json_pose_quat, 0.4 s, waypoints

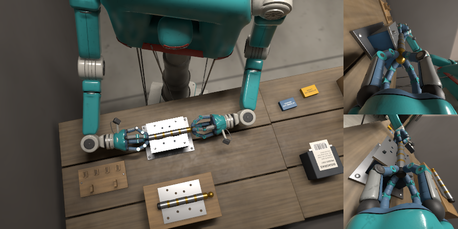R 397 -60 932, -27 96 -10, 96 27 -1, 16, tips 0 -14 122, 15 0 122, 0 15 122, -15 0 122. L 324 124 932, 37 -93 0, 45 18 87, 13, tips 0 13 122, 14 0 122, 0 -13 122, -13 0 122. Base. Camera 619 85 1943, -32 -6 -95, -17 99 0
{"right": {"position": [0.397, -0.060, 0.932], "rotation": [0.536, -0.449, -0.591, -0.402], "gripper": 0.016, "thumb": [0.000, -0.014, 0.122], "index": [0.015, 0.000, 0.122], "middle": [0.000, 0.015, 0.122], "ring": [-0.015, 0.000, 0.122]}, "left": {"position": [0.324, 0.124, 0.932], "rotation": [0.704, 0.640, 0.304, -0.044], "gripper": 0.013, "thumb": [0.000, 0.013, 0.122], "index": [0.014, 0.000, 0.122], "middle": [0.000, -0.013, 0.122], "ring": [-0.013, 0.000, 0.122]}, "base": [0.000, 0.000, 0.000]}

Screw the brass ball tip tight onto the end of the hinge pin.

{"right": {"position": [0.396, -0.058, 0.932], "rotation": [0.535, -0.450, -0.592, -0.401], "gripper": 0.002, "thumb": [0.000, 0.007, 0.107], "index": [-0.012, -0.004, 0.105], "middle": [-0.002, -0.018, 0.095], "ring": [0.017, -0.003, 0.097]}, "left": {"position": [0.324, 0.125, 0.932], "rotation": [0.648, 0.706, -0.029, 0.285], "gripper": 0.000, "thumb": [0.000, -0.005, 0.111], "index": [-0.012, 0.000, 0.104], "middle": [0.000, 0.013, 0.104], "ring": [0.012, 0.000, 0.105]}}
